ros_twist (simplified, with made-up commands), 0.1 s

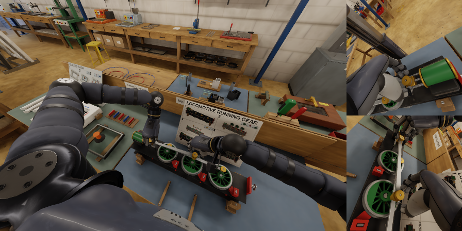R 387 44 180, 1 -1 -100, 25 97 -1, 33, tips 15 24 125, 22 73 126, 6 70 125, -10 41 66, -21 39 59. L 351 285 180, 0 0 -100, 98 21 0, 31, tips 15 -24 124, 24 -70 126, 7 -70 125, -10 -40 65, -22 -40 58. Base. Camera 123 35 720, 60 30 -74, 45 -89 0

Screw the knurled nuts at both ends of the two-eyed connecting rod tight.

right_twist: {linear: {x: 0.004, y: 0.002, z: 0.002}, angular: {x: -0.02, y: 0.04, z: 1.67}}
right_gripper: {position: 0.031}
right_thumb: {thumb_x: 0.000, thumb_y: 0.000, thumb_z: 0.000}
right_index: {index_x: -0.006, index_y: -0.014, index_z: -0.007}
right_middle: {middle_x: 0.000, middle_y: 0.000, middle_z: 0.000}
right_ring: {ring_x: 0.000, ring_y: 0.000, ring_z: 0.000}
right_little: {little_x: 0.000, little_y: 0.000, little_z: 0.000}
left_twist: {linear: {x: 0.000, y: 0.000, z: 0.000}, angular: {x: 0.02, y: 0.03, z: 1.65}}
left_gripper: {position: 0.031}
left_thumb: {thumb_x: 0.000, thumb_y: 0.000, thumb_z: 0.000}
left_index: {index_x: 0.000, index_y: 0.000, index_z: 0.000}
left_middle: {middle_x: 0.000, middle_y: 0.000, middle_z: 0.000}
left_ring: {ring_x: 0.000, ring_y: 0.000, ring_z: 0.000}
left_little: {little_x: 0.007, little_y: 0.000, little_z: 0.011}
cmd_vel: {linear: {x: 0.004, y: 0.000}, angular: {z: 0.00}}
